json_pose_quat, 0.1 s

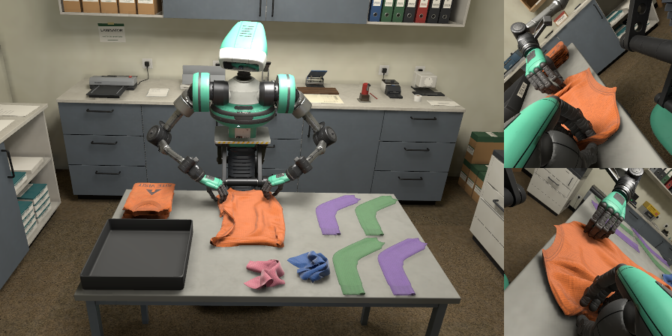R 353 -118 15, 2 17 -98, 9 98 17, 12, tips 16 37 122, 21 63 125, 4 65 125, -12 63 122, -27 65 109. L 322 130 16, -1 -18 -98, 9 98 -18, 4, tips 16 -42 121, 21 -59 124, 4 -63 124, -13 -62 122, -28 -64 109. Base. Camera 2068 -86 1012, -90 6 -44, 5 100 3
{"right": {"position": [0.353, -0.118, 0.015], "rotation": [0.005, 0.047, 0.995, 0.087], "gripper": 0.012, "thumb": [0.016, 0.037, 0.122], "index": [0.021, 0.063, 0.125], "middle": [0.004, 0.065, 0.125], "ring": [-0.012, 0.063, 0.122], "little": [-0.027, 0.065, 0.109]}, "left": {"position": [0.322, 0.130, 0.016], "rotation": [0.001, -0.043, -0.995, 0.091], "gripper": 0.004, "thumb": [0.016, -0.042, 0.121], "index": [0.021, -0.059, 0.124], "middle": [0.004, -0.063, 0.124], "ring": [-0.013, -0.062, 0.122], "little": [-0.028, -0.064, 0.109]}, "base": [0.000, 0.000, 0.000]}

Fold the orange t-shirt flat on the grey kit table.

{"right": {"position": [0.352, -0.118, 0.015], "gripper": 0.015, "thumb": [0.015, 0.035, 0.123], "index": [0.021, 0.062, 0.125], "middle": [0.004, 0.063, 0.125], "ring": [-0.012, 0.061, 0.121], "little": [-0.027, 0.063, 0.109]}, "left": {"position": [0.321, 0.130, 0.016], "gripper": 0.001, "thumb": [0.016, -0.044, 0.120], "index": [0.021, -0.056, 0.123], "middle": [0.004, -0.061, 0.124], "ring": [-0.013, -0.060, 0.122], "little": [-0.028, -0.062, 0.109]}}
